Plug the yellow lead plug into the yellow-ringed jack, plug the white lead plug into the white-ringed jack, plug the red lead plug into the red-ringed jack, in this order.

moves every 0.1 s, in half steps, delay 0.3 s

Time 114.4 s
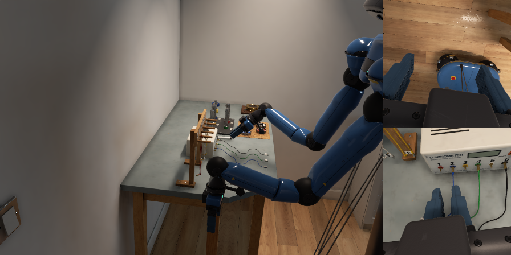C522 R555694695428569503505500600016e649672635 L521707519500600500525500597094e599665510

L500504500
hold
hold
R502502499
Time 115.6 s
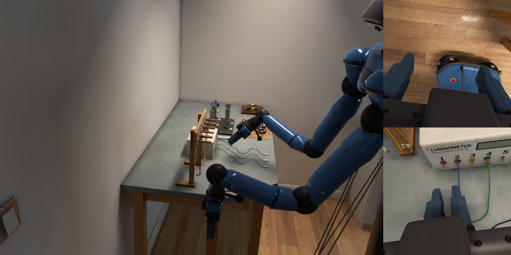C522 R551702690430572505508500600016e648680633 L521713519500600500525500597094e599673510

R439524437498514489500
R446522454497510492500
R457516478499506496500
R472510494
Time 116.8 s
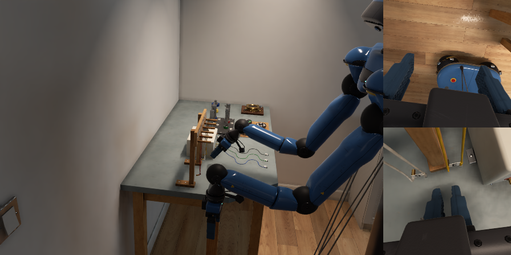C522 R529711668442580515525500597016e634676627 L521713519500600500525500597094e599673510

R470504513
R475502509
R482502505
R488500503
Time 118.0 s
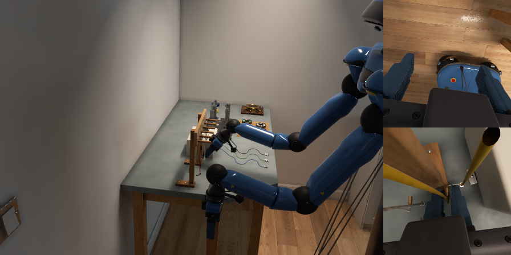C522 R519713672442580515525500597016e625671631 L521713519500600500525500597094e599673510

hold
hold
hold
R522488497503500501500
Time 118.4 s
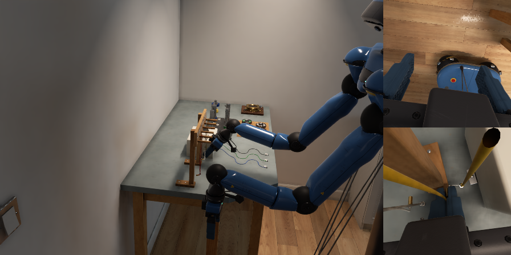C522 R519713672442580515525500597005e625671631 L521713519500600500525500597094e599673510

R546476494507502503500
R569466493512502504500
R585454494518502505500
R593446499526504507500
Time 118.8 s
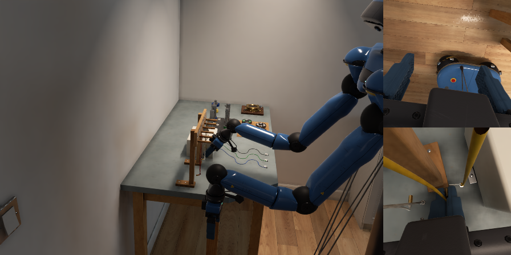C522 R520712672442580516525499597005e627672630 L521713519500600500525500597094e599673510

R593442506533506510500
R590438510534508511500
R589438511535508513500
R589438511537506512500
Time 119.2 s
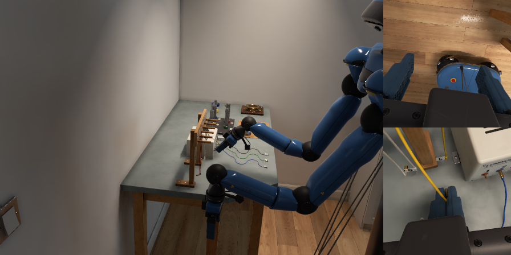C522 R538702671440575528528487595005e643680623 L521713519500600500525500597094e599673510

R589438511535506510500
R586444510527506508500
R579456508519504507500
R562470507511502502500
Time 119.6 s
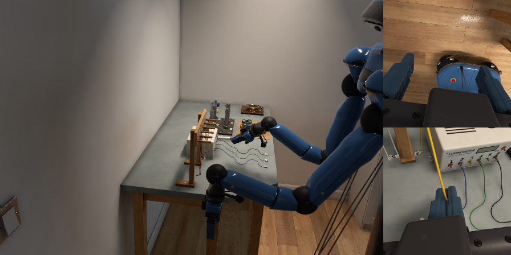C522 R557689673436559548534466588005e662685614 L521713519500600500525500597094e599673510

R542482506
R521492503
hold
hold
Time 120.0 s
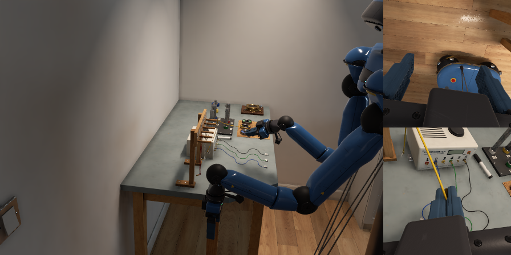C522 R574679674435549558538455581005e676686607 L521713519500600500525500597094e599673510

hold
hold
hold
R492514513495496503500
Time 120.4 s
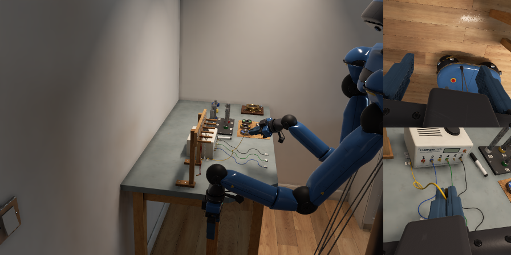C522 R577678675435549558538454580005e678685606 L521713519500600500525500597094e599673510

R483530528487492506500
R474546544481488508500
R466558554475484509500
R463564560472482512500
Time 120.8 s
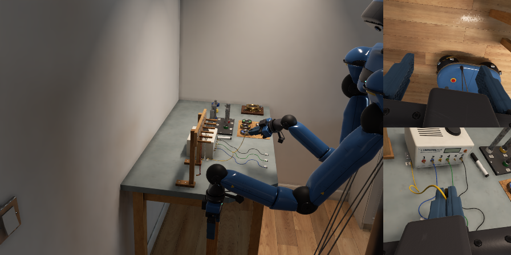C522 R576679676434549557537456582005e677685606 L521713519500600500525500597094e599673510

R463564560472482512500
R463564560472482512500
R464564558473482510500
R460560553477484508500
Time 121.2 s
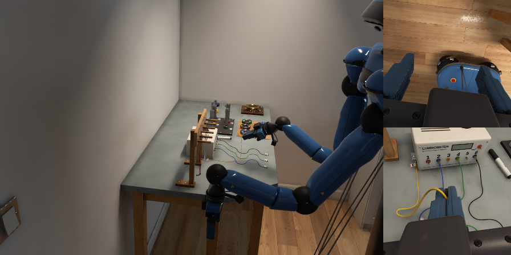C522 R569692687425552540530474592005e669686612 L521713519500600500525500597094e599673510

R452556544481488508500
R442548529489494505500
R436542516496498501500
R438530507
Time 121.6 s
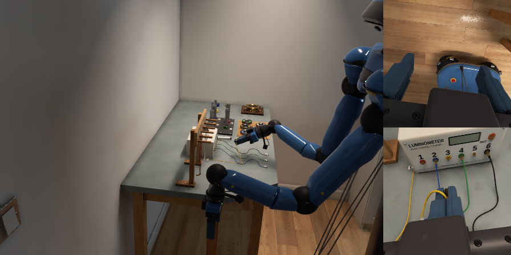C522 R561705699416552519519495598005e659684626 L521713519500600500525500597094e599673510

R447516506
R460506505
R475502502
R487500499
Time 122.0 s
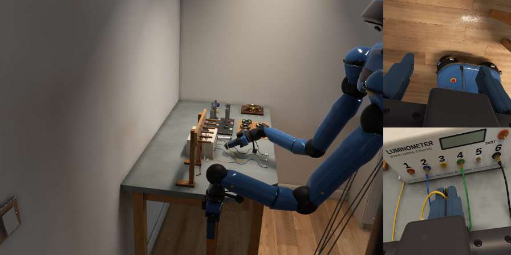C522 R548715705415550514516500599005e649679636 L521713519500600500525500597094e599673511

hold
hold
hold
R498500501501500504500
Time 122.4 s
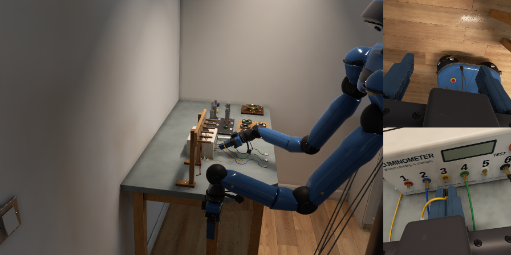C522 R541715705415551514516500599005e645677638 L521713519500600500525500597094e599673510

R497498502501500509500
R495498503503500508500
R494498502
R493498500
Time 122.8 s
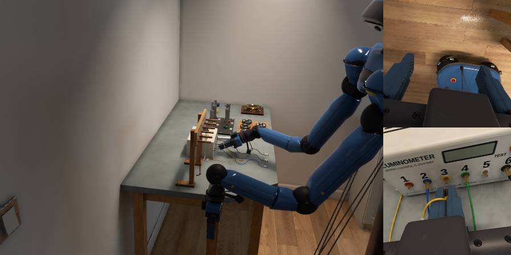C522 R541715705414549514516500599005e645677638 L521713519500600500525500597094e599673510

R491500501
R491500501
R491500501
R489500502
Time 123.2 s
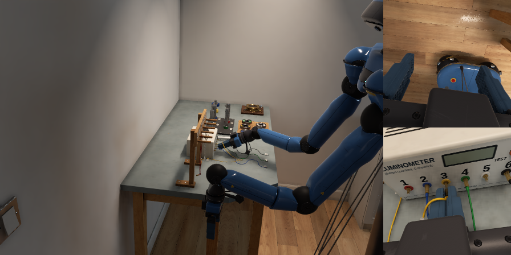C522 R540715706413547515516499599005e645677639 L521713519500600500525500597094e599673510

R487500502
R485500503
R485500503
hold
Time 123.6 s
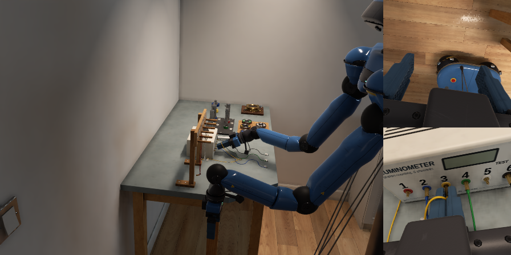C522 R538715706413547514516500599005e643676640 L521713519500600500525500597094e599673511

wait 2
R496500501
R497500499
R502502499
R503502498
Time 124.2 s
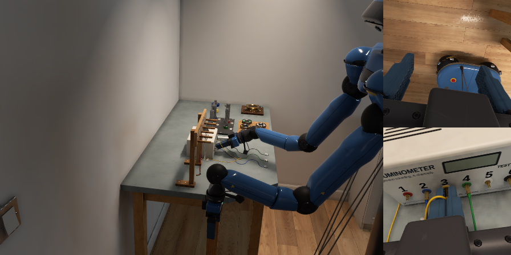C522 R537715706413547515516500599005e642675641 L521713519500600500525500597094e599673511

hold
R502502496499498498510
hold
hold
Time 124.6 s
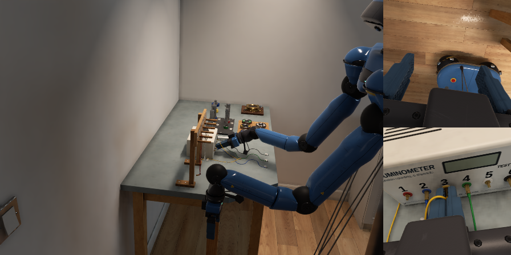C522 R537715706413546515516499599005e643676640 L521713519500600500524500597094e599673510

hold
hold
hold
hold
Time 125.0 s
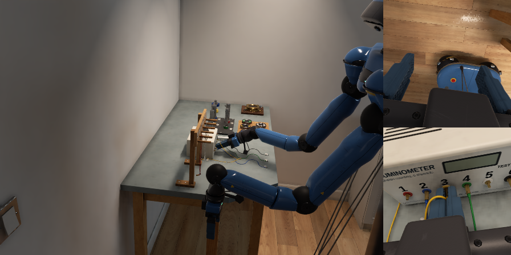C522 R537715706413547514516500599005e642676640 L521713519500600500525500597094e599673511

hold
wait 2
R513498498
R528494496
R547488491499502496500
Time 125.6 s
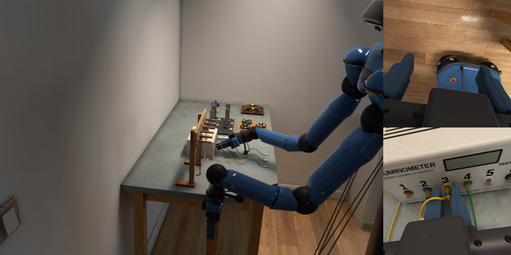C522 R537716706413547514516500599015e643676640 L521713519500600500525500597094e599673510

R559480485499502491500
R560468475496500483500
R551460464495500474500
R521470445495502474500
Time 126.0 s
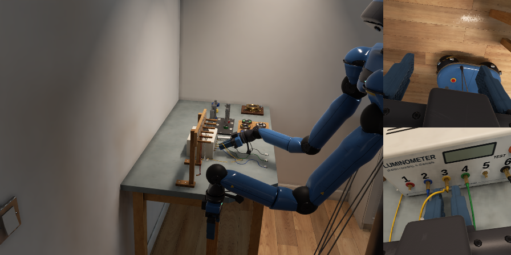C522 R543715705414548514516500599015e647678637 L521713519500600500525500597094e599673510

R488486427496504479500
R465498415495504482500
R454502413497504485500
R453504411497504485500
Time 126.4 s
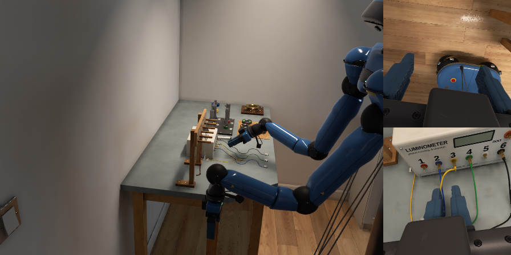C522 R553708697422561514517500599015e652681630 L521713519500600500525500597094e599673510

R454504408497504485500
R454504408496504486500
R453504411496504486500
R451506422497504488500
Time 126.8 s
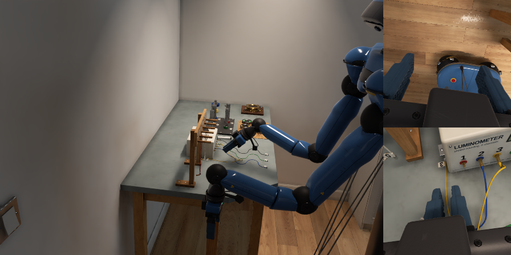C522 R544708678431571515521500598015e649682625 L521713519500600500525500597094e599673510

R450508435498504489500
R457508461498502494500
R470508487498500497500
R484506498
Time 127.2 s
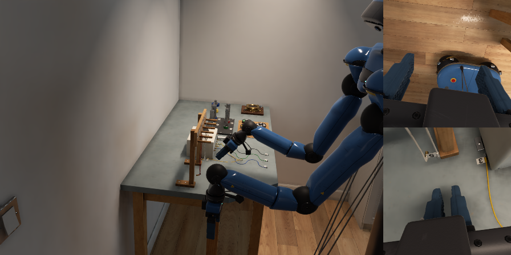C522 R534709659440578515524500597015e642680622 L521713519500600500525500597094e599673511

R496502501
hold
hold
R492500506
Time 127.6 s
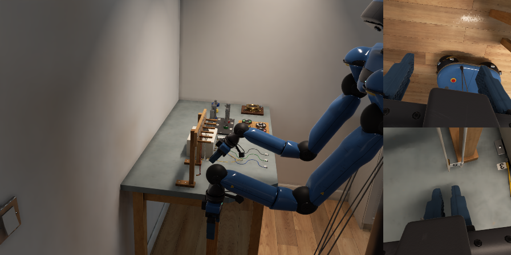C522 R526711654443581515525500597015e635678621 L521713519500600500525500597094e599673510

R483502511
R477504515
R472506516
R471504514
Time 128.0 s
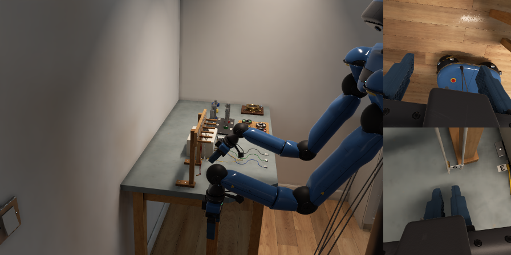C522 R525711655442580515525500597015e634677622 L521713519500600500525500597094e599673510

R475504509
R482502505
R489500502
R496498501
